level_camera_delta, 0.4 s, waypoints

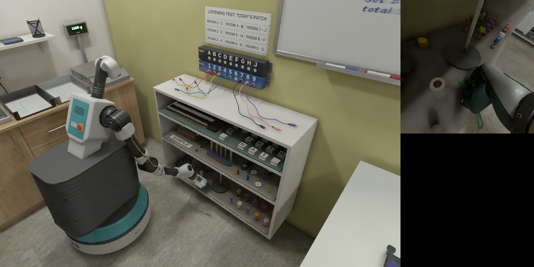R -19 1383 1267, 8 95 30, 89 8 -46, 8, tips 18 31 106, 18 64 108, 6 44 74, -10 40 66, -21 39 59. Base. Camera 1549, -2 58 81, 100 3 0

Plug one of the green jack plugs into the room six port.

R506502504505538493501t500500500i500500500m500500500r500500499l500500500 B500500500
